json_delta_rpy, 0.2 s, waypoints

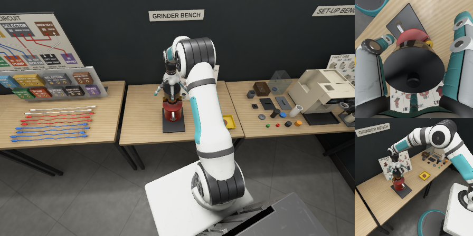R 688 -111 284, 0 0 -100, 94 -35 0, 131, tips 0 -75 147, 107 -34 134, 43 59 147, -43 59 147, -107 -35 134. Base. Camera 10 156 1007, 52 -24 -82, -41 -91 0

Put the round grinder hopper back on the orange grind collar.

{"arm": {"position": {"x": 0.1, "y": -0.2, "z": 30.1}, "thumb": {"thumb_x": 0.0, "thumb_y": 1.8, "thumb_z": 0.0}, "index": {"index_x": 5.5, "index_y": -1.6, "index_z": -4.8}, "middle": {"middle_x": 0.5, "middle_y": 0.4, "middle_z": -0.2}, "ring": {"ring_x": -0.4, "ring_y": 0.4, "ring_z": -0.2}, "little": {"little_x": -5.1, "little_y": -1.4, "little_z": -4.4}}, "base": {"forward": 0.1, "left": 0.1, "turn_left": 0.0}}
